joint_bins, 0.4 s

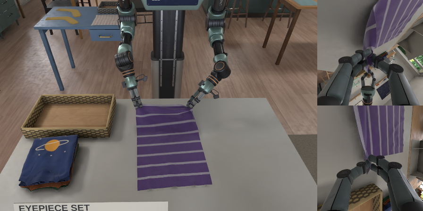R joints -37 -2 116 20 -48 -17, 330 -166 130, 53 27 -81, 83 2 55, 0, tips 0 -6 146, 12 4 147, -12 5 147. L joints -30 3 102 58 -53 141, 325 98 119, 43 -66 -61, 83 3 55, 0, tips 0 7 147, 12 -5 148, -12 -4 147. Torso joints 932. Base. Camera 1183 -87 872, -75 2 -66, 2 100 0

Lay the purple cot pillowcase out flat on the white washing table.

117 130 111 136 146 119 0 128 128 128 128 128 128 128 128 128 118 126 113 135 136 111 0 128 128 128 128 128 128 128 128 128 128 128 128 128
